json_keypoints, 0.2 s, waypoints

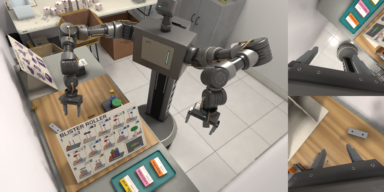R 660 -253 113, 37 18 -91, 43 -90 -1, 65. L 479 415 316, 0 0 -100, 0 -100 0, 110. Base. Camera 1083 397 1090, -60 -28 -75, -50 86 8
{"right": {"points": [615.0, -275.0, 222.3, 641.4, -214.4, 113.5, 678.1, -291.4, 112.9]}, "left": {"points": [478.6, 414.6, 435.5, 478.7, 349.6, 315.5, 478.6, 479.6, 315.5]}, "base": [0.0, 0.0, 0.000]}

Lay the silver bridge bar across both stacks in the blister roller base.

{"right": {"points": [645.8, -289.5, 210.7, 679.9, -236.0, 100.2, 702.2, -318.4, 100.2]}, "left": {"points": [478.8, 414.8, 435.5, 478.8, 349.7, 315.5, 478.7, 479.7, 315.5]}}
